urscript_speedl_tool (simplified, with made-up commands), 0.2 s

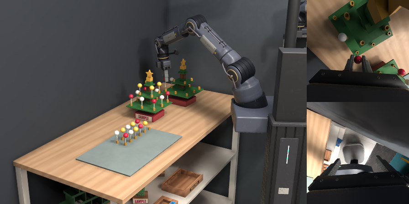R 769 602 2404, 0 100 0, 100 0 -8, 110. L 71 811 2538, 10 99 -2, 32 -6 -94, 23. Base. Camera 962, 0 35 94, 100 0 0

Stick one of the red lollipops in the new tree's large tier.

right: speedl(in_tool([0.000, 0.000, 0.000, 0.00, 0.00, 0.00]), a=5)
right: rq_move(0)
left: speedl(in_tool([0.006, 0.006, 0.013, -0.05, -0.01, -0.01]), a=5)
left: rq_move(204)
set_base([0.000, 0.000, 0.00])
